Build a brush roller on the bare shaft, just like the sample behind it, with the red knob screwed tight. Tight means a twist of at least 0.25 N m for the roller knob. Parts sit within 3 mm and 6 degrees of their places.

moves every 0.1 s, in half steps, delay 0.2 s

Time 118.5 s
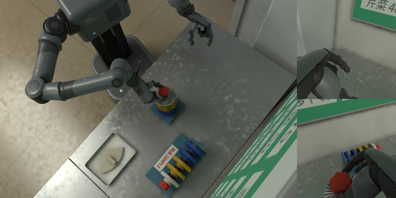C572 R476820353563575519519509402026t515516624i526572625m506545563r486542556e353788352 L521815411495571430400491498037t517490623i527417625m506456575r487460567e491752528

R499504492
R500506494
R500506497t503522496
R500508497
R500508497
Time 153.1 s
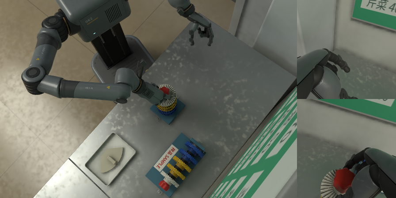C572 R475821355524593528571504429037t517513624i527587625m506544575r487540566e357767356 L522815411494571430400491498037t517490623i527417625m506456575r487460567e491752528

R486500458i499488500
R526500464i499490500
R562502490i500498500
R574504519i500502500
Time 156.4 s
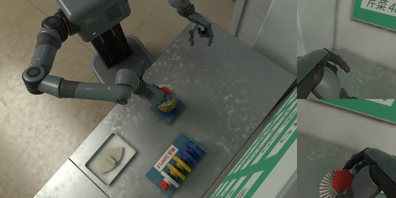C572 R477822354523593529571504429031t517514623i526578625m506544575r487540567e360767356 L522815411495571430400491498037t517490623i527417625m506456575r487460567e491752528

R499500502500508500500t501504500i500496500
R499502502500516500500t502514497i499485496m500500498r500500497
R497502503502526501500t503525494i498475493m500500497e508470512
R497502503502532501500t503528493i498472492m500500497r500500497
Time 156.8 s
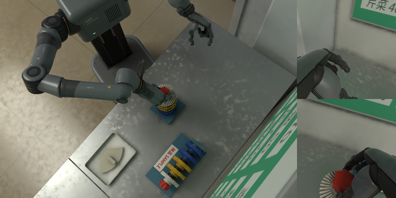C572 R477822354526593527566504425026t516518624i526576625m506544574r487540566e360766357 L521815411495571430400491498037t517490623i527417625m506456575r487460567e491752528

R497502503499532502500t505529493i498470491m500500497r500500497
R496502502499532502500t507528493m500500497r500500497
R494502500500532500500t509527493m500500497r500500497
R496502499500526500500t510527493m500500497r500500497
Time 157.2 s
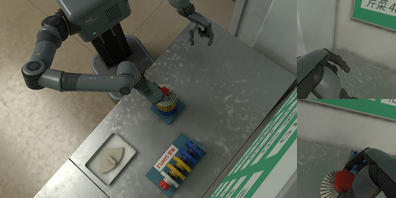C572 R477822354530593521549504413023t512520623i526576625m506544571r487540563e363759359 L522815411495571430400491498037t517490623i527417625m506456575r487460567e491752528

R496502499499518502500
R496504499499514502500t511527493m500500497r500501497
R496504499500512500500
R496504499500512500500m500500497
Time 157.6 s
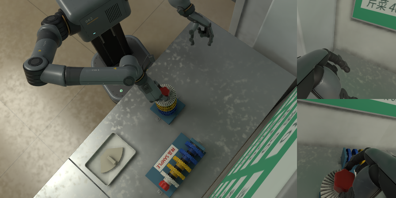C572 R477821354533593516535504406023t512521623i526576625m506544567r487540559e366757361 L522815411495571430400491498037t517490623i527417625m506456575r487460567e490752528

R496504499500514500500r500501499
R496504499500514500500
R496504499500514503500t512526493m500501499r500501499
R496504499500514503500
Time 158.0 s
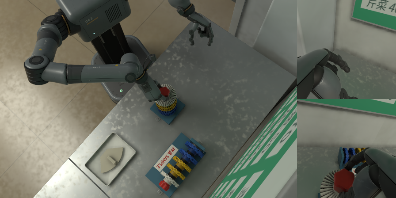C572 R477821354535593514528504404023t512521623i526576625m506544564r487542557e367756362 L522815411495571430400491498037t517490623i527417625m506456575r487460567e491752528

R497504500500514500500
R497504500500514500500
R497504500502514501500
R497504500500522503500
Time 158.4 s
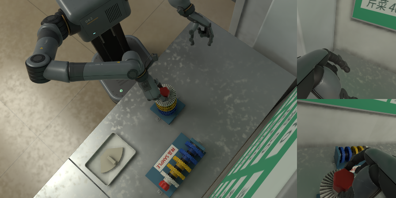C572 R477821355536593510518504402023t514521623i526576625m506545563r486542556e369755362 L522815411494571430400491498037t517490623i527417625m506456575r487460567e491752528

R496504502500530503500
R496504502502534501500
R496504502502536501500t512527493
R497506503502538501500
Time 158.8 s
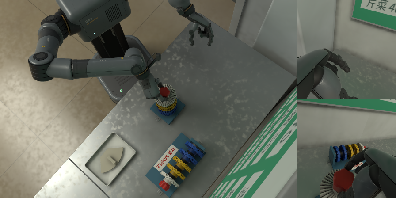C572 R477821355537593504501504400023t513521623i526576625m506545563r486542556e374753364 L522815411494571430400491498037t517490623i527417625m506456575r487460567e491752528

R497506503500536503500e540488519
R499506502500528503500
R499506502502518501500
R497506500502514501500
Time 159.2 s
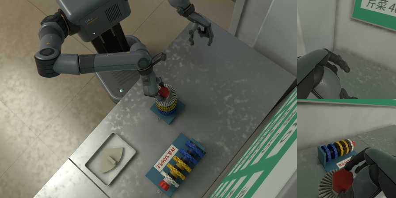C572 R477821355537593495479504402023t513521623i526575625m506545563r486542556e380751367 L522815411495571430400491498037t517490623i527417625m506456575r487460567e491752528

R497506500502514501500t514527492i497470490
R499506502502516501500
R499506502502516501500
R500500500500494500500
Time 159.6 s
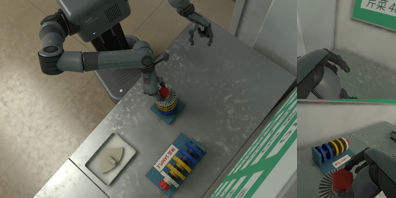C572 R477821355537593493472504404023t514521623i526575625m506545563r486542556e383751368 L522815411494571430400491498037t517490623i527417625m506456575r487460567e491752528

hold
hold
hold
hold
